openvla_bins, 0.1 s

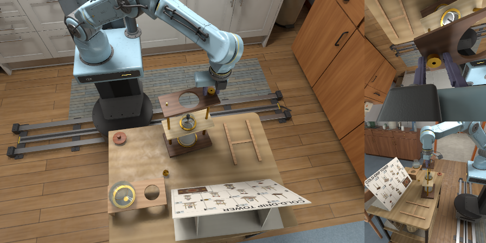R 116 -106 843, -1 50 87, -99 11 -7, 33. Base. Camera 1742, 0 -50 -87

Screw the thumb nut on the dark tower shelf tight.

127 126 129 128 106 90 118 128 128 128
